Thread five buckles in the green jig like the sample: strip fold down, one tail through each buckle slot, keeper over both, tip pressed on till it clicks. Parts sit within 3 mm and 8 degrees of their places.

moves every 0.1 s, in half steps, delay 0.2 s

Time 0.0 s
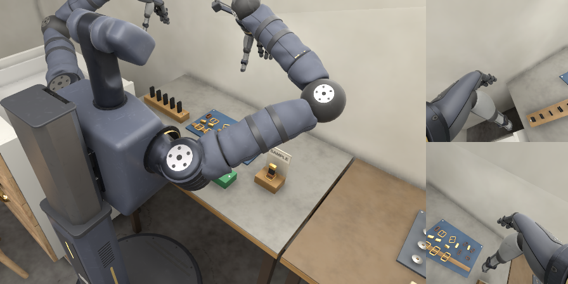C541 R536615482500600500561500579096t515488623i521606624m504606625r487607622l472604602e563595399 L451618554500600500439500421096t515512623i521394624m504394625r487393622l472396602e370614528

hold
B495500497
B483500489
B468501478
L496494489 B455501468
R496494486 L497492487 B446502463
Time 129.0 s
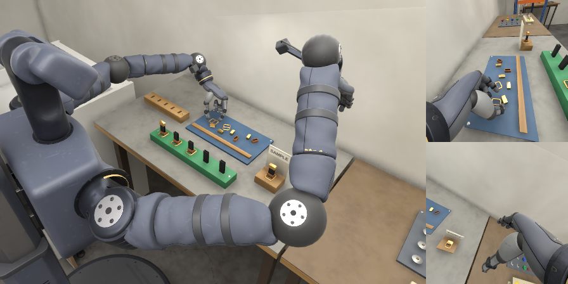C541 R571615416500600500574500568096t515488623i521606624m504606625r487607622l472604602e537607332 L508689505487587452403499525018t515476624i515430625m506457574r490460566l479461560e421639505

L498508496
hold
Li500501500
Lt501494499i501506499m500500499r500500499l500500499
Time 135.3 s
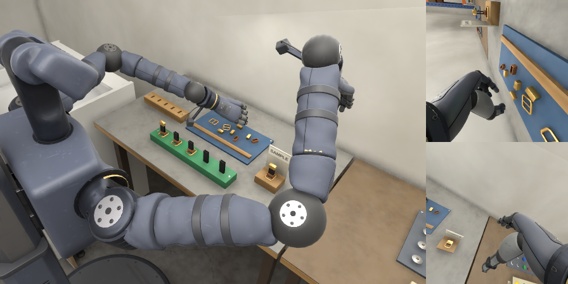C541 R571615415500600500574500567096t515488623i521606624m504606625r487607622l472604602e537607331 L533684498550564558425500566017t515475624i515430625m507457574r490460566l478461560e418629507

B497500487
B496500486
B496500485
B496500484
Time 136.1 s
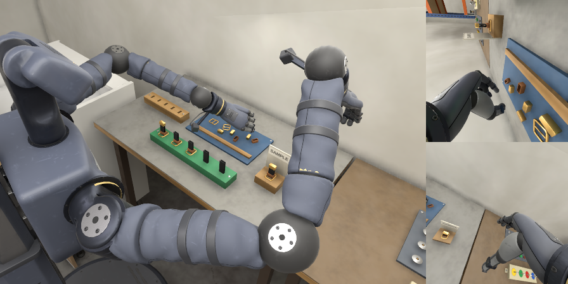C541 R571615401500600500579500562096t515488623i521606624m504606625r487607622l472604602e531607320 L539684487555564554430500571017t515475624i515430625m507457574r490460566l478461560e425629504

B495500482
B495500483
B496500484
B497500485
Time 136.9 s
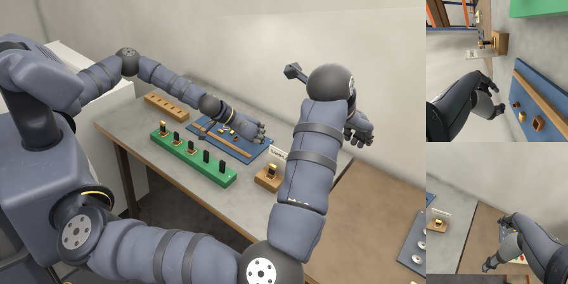C541 R570615384500600500584500554096t515488623i521606624m504606625r487607622l472604602e523607306 L547684471559564548437500578017t515475624i515430625m507457574r490460566l478461560e435629500

B498500494
B499500496
hold
hold
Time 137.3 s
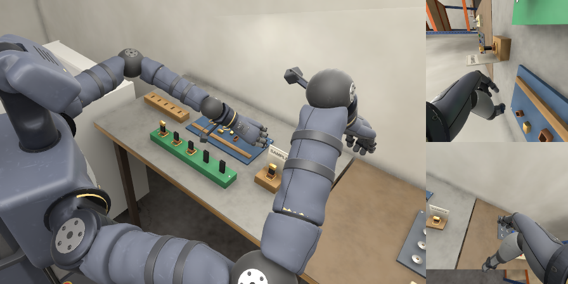C541 R569615379500600500586500551096t515488623i521606624m504606625r487607622l472604602e520607303 L548684467561564547439500579017t515475624i515430625m507457574r490460566l478461560e437629498

hold
B500500499
B499500498
B499500497
B499500497
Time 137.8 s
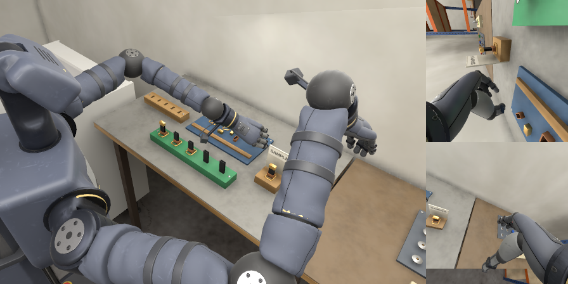C541 R569615378500600500586500551096t515488623i521606624m504606625r487607622l472604602e520607302 L549684467561564547439500580017t515475624i515430625m507457574r490460566l478461560e437629498

B499500496
B499500495
B499500495
L500500500 B499500495
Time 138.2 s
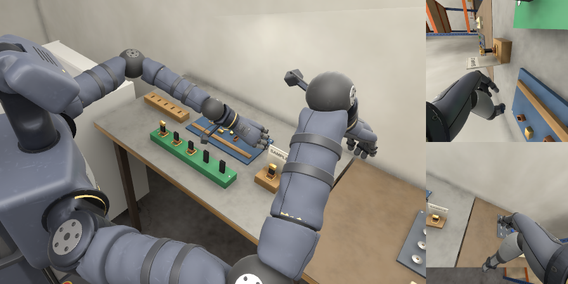C541 R569615376500600500586500550096t515488623i521606624m504606625r487607622l472604602e519607301 L549684465561564546440500580017t515475624i515430625m507457574r490460566l478461560e438629498

B498500494
B498500493
B498500493
B499500493
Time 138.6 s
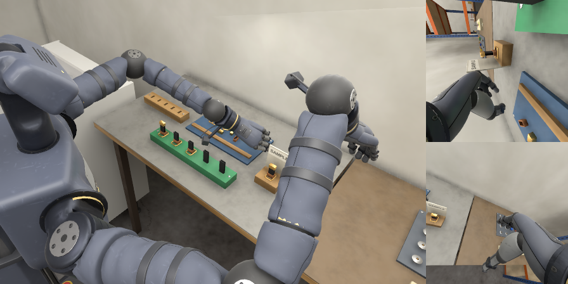C541 R568615374500600500587500549096t515488623i521606624m504606625r487607622l472604602e517607299 L550684463562564545441500581017t515475624i515430625m507457574r490460566l478461560e440629497

B498500492
B498500492
B498500492
B498500492
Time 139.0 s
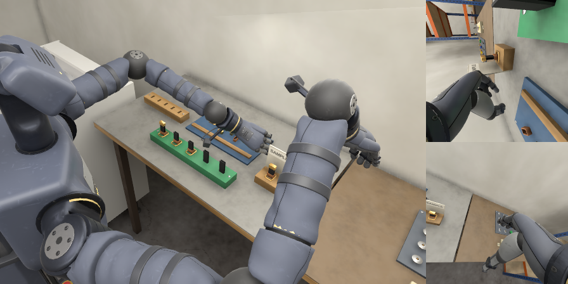C541 R568615370500600500588500547096t515488623i521606624m504606625r487607622l472604602e515607296 L551684459563564544443500582017t515475624i515430625m507457574r490460566l478461560e442629496

B498500491
B498500491
B498500490
Li500499500 B497500491
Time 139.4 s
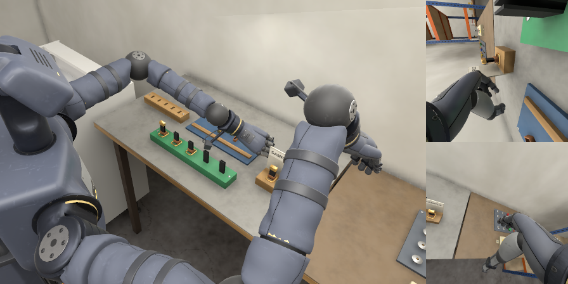C541 R567615365500600500589500545096t515488623i521606624m504606625r487607622l472604602e512607293 L553684455564564542445500584016t515475624i515431625m507457574r490460566l478461560e444629494

Li500498501 B497500491
B498500491
B498500490
B498500491
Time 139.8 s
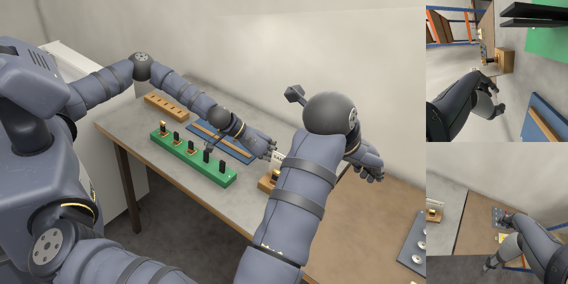C541 R566615360500600500591500542096t515488623i521606624m504606625r487607622l472604602e509607290 L554684451565564540447500585016t515475624i515431625m507457574r490460566l478461560e446629493

B498500491
Li500499499 B498500491
B498500491
B498500492
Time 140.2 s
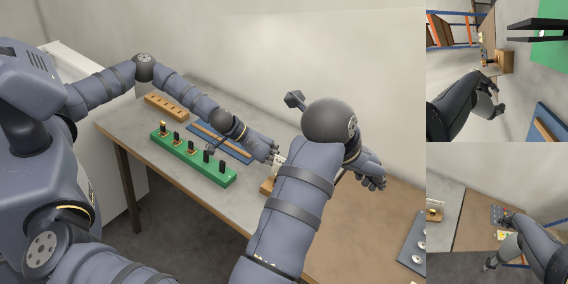C541 R565615355500600500592500540096t515488623i521606624m504606625r487607622l472604602e506607286 L555684446566564538450500587017t515475624i515430626m507457574r490460566l478461560e449629491

Li500499500 B498500492
B498500492
B498500492
B498500493
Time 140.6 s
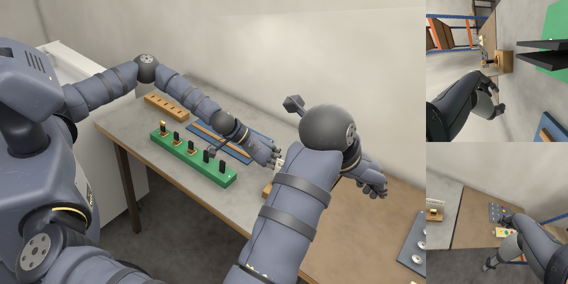C541 R563615351500600500593500538096t515488623i521606624m504606625r487607622l472604602e503607283 L556684442567564537452500588017t515475624i515430625m506456575r490460566l478461560e451629489

B498500494
B498500494
B498500494
B499500495
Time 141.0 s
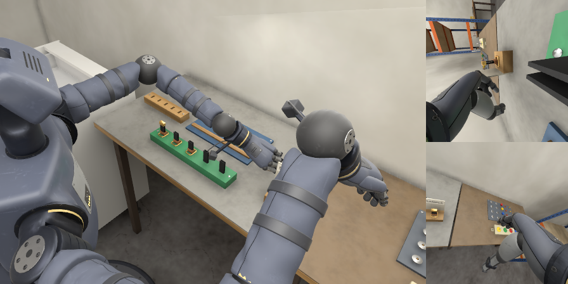C541 R562615347500600500593500536096t515488623i521606624m504606625r487607622l472604602e500607281 L557684438568564535454500589017t515475624i515430625m506456575r490460566l478461560e453629488

B499500495
B499500496
B499500496
Li499499501 B499500497
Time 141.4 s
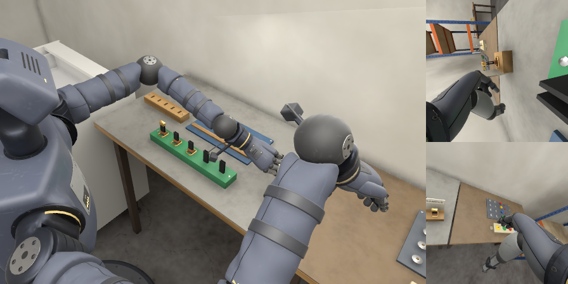C541 R561615344500600500594500534096t515488623i521606624m504606625r487607622l472604602e498607279 L557684435569564534455500590017t515475624i515430625m506456575r490460566l478461560e454629487

hold
B500500499
hold
Li500500499 B500500499
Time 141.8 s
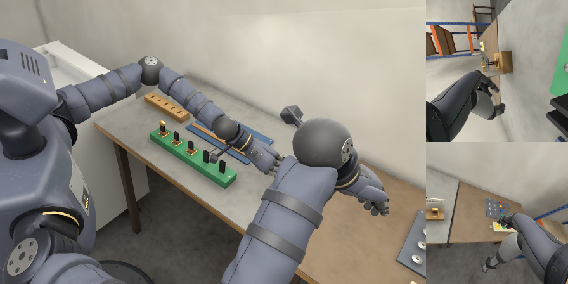C541 R560615343500600500594500533096t515488623i521606624m504606625r487607622l472604602e497607278 L558684433569564534456500590017t515475624i515430626m506457575r490460566l478461560e455629486

B499500498
B499500496
B498500493
B498500490
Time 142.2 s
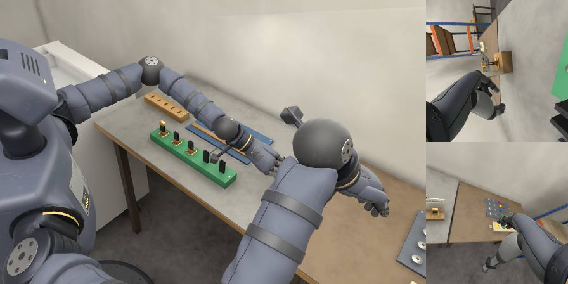C541 R560615342500600500594500533096t515488623i521606624m504606625r487607622l472604602e497607278 L558684433569564533457500590017t515475624i515431625m507457575r490460566l478461560e455629486

B497500487
B496500485
B496500483
B496500483
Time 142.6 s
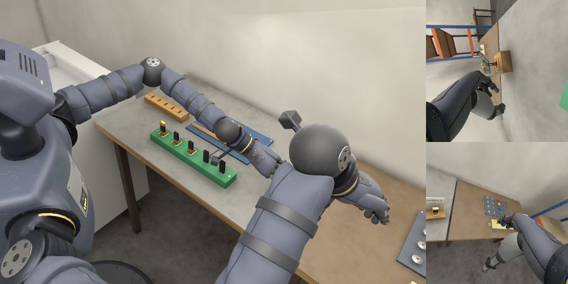C541 R559615338500600500595500530096t515488623i521606624m504606625r487607622l472604602e493607275 L558684429570564531459500591017t515475624i515431625m507456575r490460566l478461560e457629484

B496500484
B496500485
B497500486
B497500488
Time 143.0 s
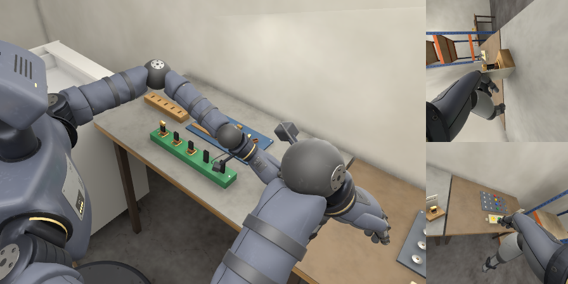C541 R555615329500600500597500526096t515488623i521606624m504606625r487607622l472604602e487607270 L559684420571564528464500593017t515475624i515430625m506456575r490460566l478461560e461629481

Li500501500 B497500490
B498500493
hold
Li500499501
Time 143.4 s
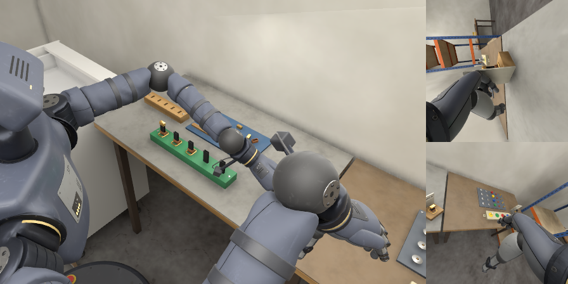C541 R552615323500600500598500522096t515488623i521606624m504606625r487607622l472604602e482607266 L560684414572564525467500594017t515475624i515431625m506456575r490460566l478461560e464629478

hold
Li500499500
hold
hold
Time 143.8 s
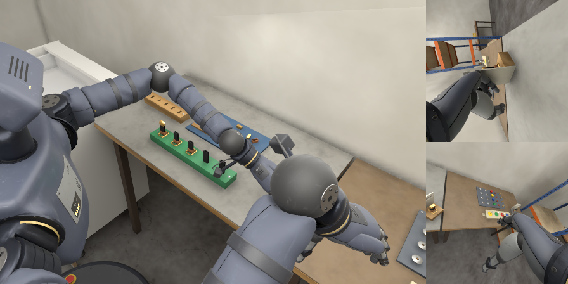C541 R552615322500600500598500522096t515488623i521606624m504606625r487607622l472604602e481607265 L560684412572564525467500595017t515476624i515431626m507457575r490460566l478461560e464629477

hold
L496498515497498503500i499500500
L492498532494496508500t500497500i500504499m500500499
L484496564486492514500t501492499i501509498m500500497r500500497l501499498
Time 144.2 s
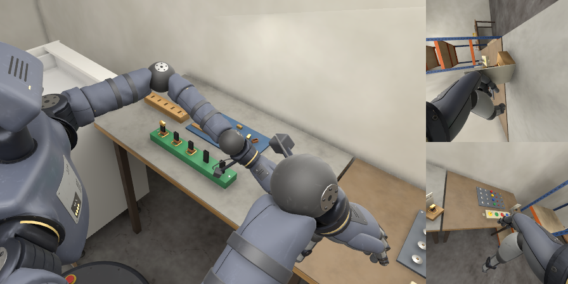C541 R552615322500600500598500522096t515488623i521606624m504606625r487607622l472604602e481607265 L560684413572564525467500595016t515476624i515431625m506456575r490460566l478461560e464629477

L476494586481490520500t501487498i502513497l501499497
L475492601480488522500t500503501i500497501m500500501r500500501l501500500e454454540
L476492599481486523500r500500502e452496546
L474496602481486526500l500500502e446534554
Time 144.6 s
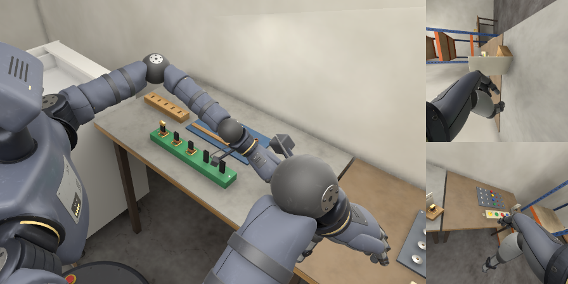C541 R552615322500600500598500522096t515488623i521606624m504606625r487607622l472604602e481607266 L556684424564573522463505593005t516468623i516439624m507456572r490460564l479461558e459623483

L471498608479484529500e448536548
L471496615479484529500
L469494614480482530500
L469494614480482530500
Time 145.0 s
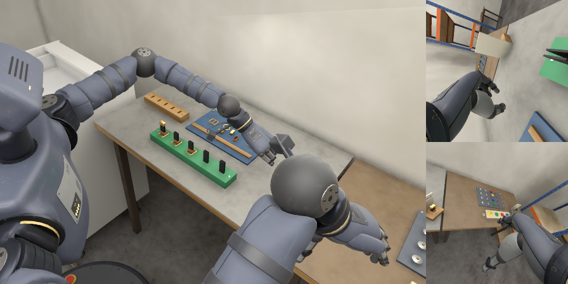C541 R552615322500600500598500522096t515488623i521606624m504606625r487607622l472604602e481607266 L550683447548586517451510587016t515475625i515432625m507456574r490460566l479461560e448625493

L471494615483482530500e481506513
L472498617485480531500e488496506
L472496617486480530500
L474498605487482528500
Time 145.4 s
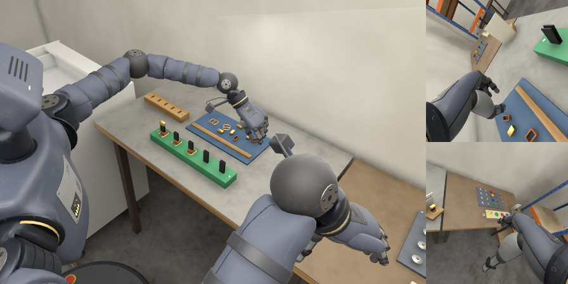C541 R552615322500600500598500522096t515488623i521606624m504606625r487607622l472604602e481607266 L543682471526596509439509578016t515475625i515432625m507456574r490460566l479461560e441629499

L478504588490484525500
L484508561493490518500
L490512538498494512500
L496508517501496506500
